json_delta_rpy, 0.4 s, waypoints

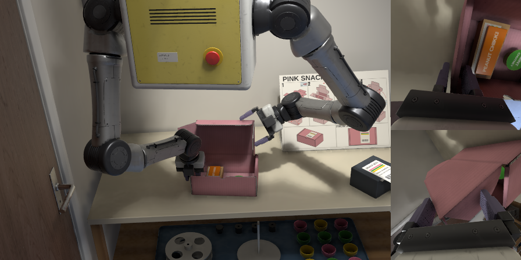R 334 -105 191, -21 86 -46, -26 -51 -82, 94. L 220 88 67, 31 1 -95, 4 -100 0, 28. Base. Camera -1151 -263 1028, 85 20 -48, 19 -98 -7

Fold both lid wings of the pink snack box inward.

{"right": {"position": {"x": -1.9, "y": 0.4, "z": -4.9}, "rotation": {"roll": -0.4, "pitch": 0.3, "yaw": 0.0}}, "left": {"position": {"x": 4.8, "y": 18.6, "z": 61.4}, "rotation": {"roll": -3.4, "pitch": 0.6, "yaw": -1.5}}, "base": {"forward": -0.2, "left": 0.0, "turn_left": 0.0}}
